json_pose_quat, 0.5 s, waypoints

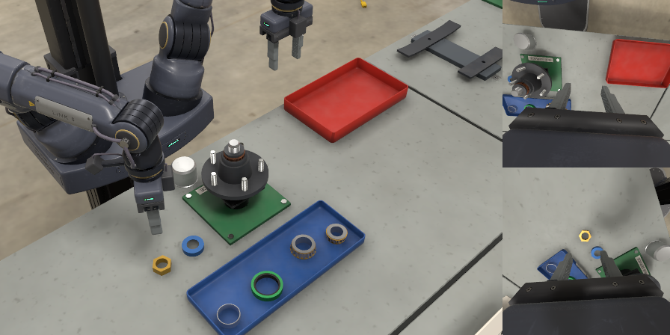R 504 -185 160, 1 0 -100, -87 50 -1, 54. L 393 248 269, 0 0 -100, 0 100 0, 58. Base. Camera 1170 -499 994, -55 45 -70, 64 76 -1
{"right": {"position": [0.504, -0.185, 0.160], "rotation": [0.004, -0.499, 0.866, -0.005], "gripper": 0.054}, "left": {"position": [0.393, 0.248, 0.269], "rotation": [0.002, -0.001, -1.000, -0.001], "gripper": 0.058}, "base": [0.000, 0.000, 0.000]}

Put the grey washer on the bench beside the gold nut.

{"right": {"position": [0.488, -0.091, 0.223], "rotation": [0.002, -0.245, 0.969, -0.002]}}
